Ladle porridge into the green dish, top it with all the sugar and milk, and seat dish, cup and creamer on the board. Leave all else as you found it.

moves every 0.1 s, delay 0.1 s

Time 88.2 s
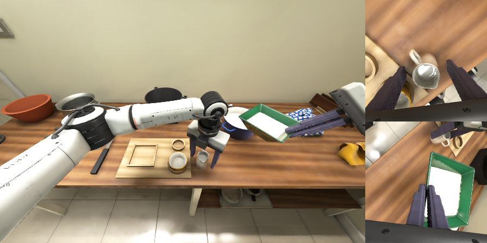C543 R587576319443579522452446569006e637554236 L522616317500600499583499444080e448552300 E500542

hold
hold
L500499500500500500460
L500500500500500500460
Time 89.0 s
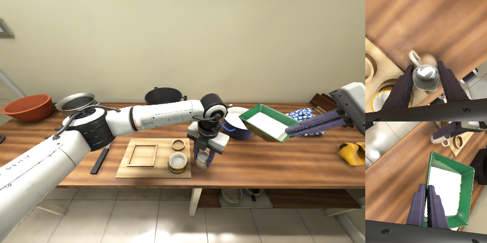C543 R587576319443579522452446569006e637554236 L522617317500600499583499444046e448553300 E500542

L499500500500500500490
L499500500500500500490
hold
hold
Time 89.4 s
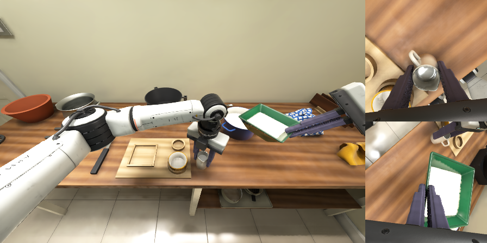C543 R587576319443579522452446569006e637554236 L521617317500600499582499443045e448553300 E500542

hold
hold
hold
hold
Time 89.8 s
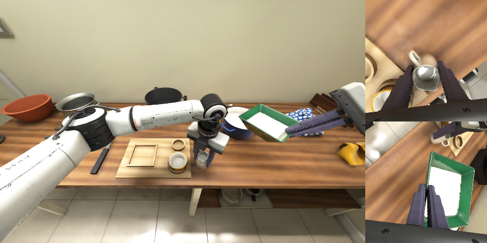C543 R587576319443579522452446569006e637554236 L521617317500600499582499443045e448553300 E500542

L500496500
L500492500
L498484500501501500500
L495478500501503500500
